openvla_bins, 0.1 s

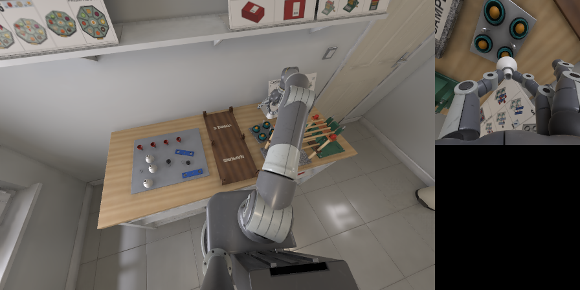R 397 -246 1050, -3 51 86, -77 -57 31, 14, tips 0 -19 175, 30 96 176, 0 18 177, -30 94 176. Base. Head -5 57. Camera 923, 0 -54 -84

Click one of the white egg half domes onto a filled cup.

128 130 131 127 127 128 1 128 128 128 128 128 128 128 128 128 128 128 128 128 128 128 128 128
